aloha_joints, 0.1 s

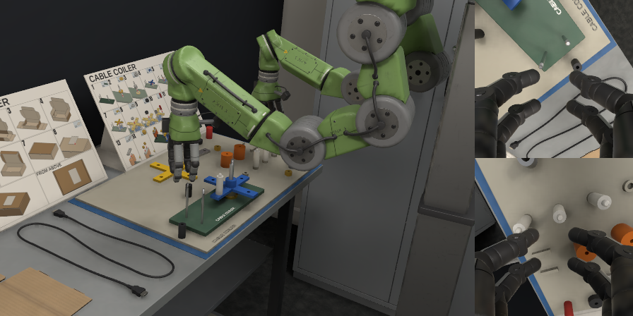R joints 13 -30 80 56 129 135 51, 443 -285 117, 0 -1 -100, 42 91 -1, 29, tips 19 -22 147, 18 23 146, -18 23 147, -18 -23 147. L joints 1 -18 65 72 105 165 53, 464 202 158, 0 -1 -100, -63 77 -1, 30, tips 18 23 147, 18 -23 147, -18 -22 146, -18 22 147. Torso joints 781. Base. Camera -95 1259 737, 34 -85 -41, -91 -40 7
[0.021, -0.311, 1.132, 1.249, 1.841, 2.884, 0.925, 0.24, 0.018, 0.023, 0.147, 0.018, -0.023, 0.147, -0.018, -0.022, 0.146, -0.018, 0.022, 0.147, 0.234, -0.515, 1.388, 0.981, 2.255, 2.358, 0.883, 0.23, 0.019, -0.022, 0.147, 0.018, 0.023, 0.146, -0.018, 0.023, 0.147, -0.018, -0.023, 0.147, 0.781, 0.000, 0.000, 0.000]

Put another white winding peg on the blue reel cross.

[0.165, -0.307, 1.137, 1.235, 1.834, 2.881, 0.927, 0.24, 0.018, 0.023, 0.147, 0.018, -0.023, 0.147, -0.018, -0.023, 0.146, -0.018, 0.022, 0.147, 0.134, -0.542, 1.395, 0.979, 2.296, 2.304, 0.672, 0.24, 0.019, -0.023, 0.147, 0.018, 0.023, 0.146, -0.018, 0.023, 0.147, -0.018, -0.023, 0.147, 0.781, 0.000, 0.000, 0.000]
